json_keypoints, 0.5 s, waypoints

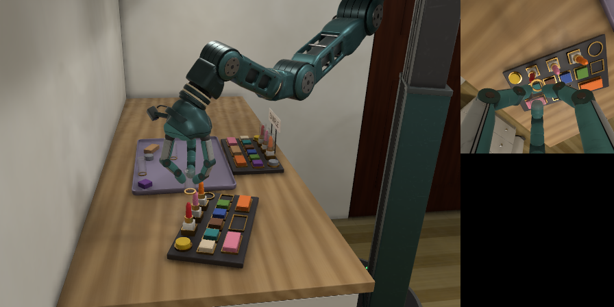R 382 557 147, 0 -1 -100, -70 -71 0, 16, tips 0 -16 150, 14 8 151, -15 8 151. Base. Camera 90 1280 510, 25 -89 -37, -96 -28 2
{"arm": {"points": [382.1, 557.8, 266.7, 395.0, 570.2, 146.7, 369.5, 544.2, 146.8], "thumb": [0.0, -16.3, 150.4], "index": [14.2, 8.2, 150.6], "middle": [-14.5, 8.4, 150.5]}, "base": [0.0, 0.0, 0.000]}

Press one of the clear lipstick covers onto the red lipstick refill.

{"arm": {"points": [382.2, 567.9, 257.6, 396.1, 585.0, 137.6, 367.4, 550.8, 137.7], "thumb": [0.0, 12.6, 132.1], "index": [-21.9, -12.8, 119.5], "middle": [21.4, -12.6, 119.0]}, "base": [0.1, 0.0, 0.000]}
